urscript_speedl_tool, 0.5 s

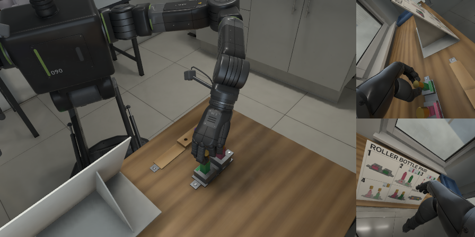R -410 357 370, 0 100 0, 35 0 -94, 96, tips 15 -12 123, 21 106 124, 4 106 125, -13 107 122, -28 104 102. L 24 540 432, 0 100 1, 52 -1 85, 14, tips 15 -33 124, 24 -62 125, 6 -62 125, -10 -42 56, -22 -41 51. Base. Camera 641, -6 69 73, 100 9 0

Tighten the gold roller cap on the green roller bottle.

speedl(in_tool([0.000, 0.001, 0.000, 0.00, 0.00, 0.00]), a=5) # right
rq_move(0) # right
set_thumb([0.000, 0.000, 0.000]) # right
set_index([0.000, 0.000, 0.000]) # right
set_middle([0.000, 0.000, 0.000]) # right
set_ring([0.000, 0.000, 0.000]) # right
set_little([0.000, 0.000, 0.000]) # right
speedl(in_tool([-0.002, -0.001, 0.002, -0.01, -0.01, 1.89]), a=5) # left
rq_move(255) # left
set_thumb([0.001, -0.003, -0.002]) # left
set_index([0.000, 0.002, 0.000]) # left
set_middle([0.000, 0.002, -0.001]) # left
set_ring([0.000, 0.000, 0.000]) # left
set_little([0.000, 0.000, 0.000]) # left
set_base([0.000, 0.000, 0.000])
